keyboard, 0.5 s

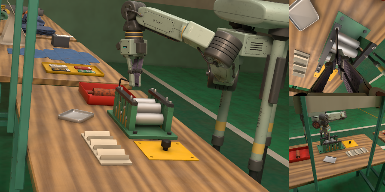R 4 322 1658, 12 98 -14, 72 1 69, 3. Base. Camera 474, 3 22 98, 99 -13 0

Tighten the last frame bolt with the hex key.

> a21 s13 e20 x3
